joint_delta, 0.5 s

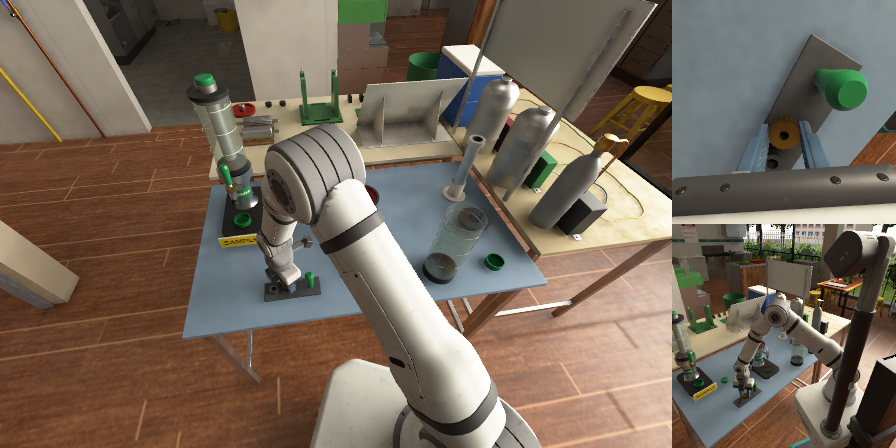R joints -55 48 107 -1 25 -92, 354 418 784, 0 -1 -100, -54 -84 0, 32. Torso joints 516. Base. Camera -2 170 1544, 63 17 -76, 26 -96 0

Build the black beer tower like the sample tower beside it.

R506446506501549468468 B500500500
